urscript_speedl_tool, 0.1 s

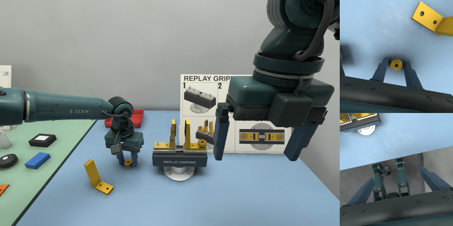R 140 185 203, 0 100 0, 100 0 -1, 110. L -145 424 411, -1 100 1, -98 -1 19, 38. Base. Head 1 29. Camera 1219, 0 49 87, 100 0 0

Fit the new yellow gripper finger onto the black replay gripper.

speedl(in_tool([0.000, 0.000, 0.000, 0.00, 0.00, 0.00]), a=5) # right
rq_move(0) # right
speedl(in_tool([-0.001, 0.002, -0.029, 0.00, 0.00, 0.00]), a=5) # left
rq_move(166) # left
set_base([0.000, 0.000, 0.00])
set_head([0.00, 0.00])
